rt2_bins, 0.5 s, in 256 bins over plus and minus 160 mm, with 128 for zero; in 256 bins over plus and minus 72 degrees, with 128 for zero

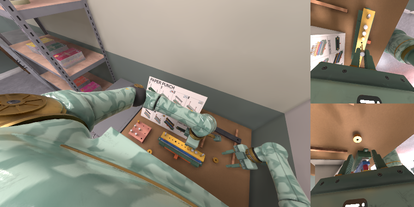R 399 -251 111, -25 43 -87, -87 -50 0, 55. L 329 -21 220, 0 -1 -100, -100 -1 0, 13. Base. Camera 77 40 789, 53 33 -78, 53 -85 0

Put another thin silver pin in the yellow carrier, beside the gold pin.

0 128 128 128 128 128 128 127 130 129 111 129 129 128 236 128 128 128
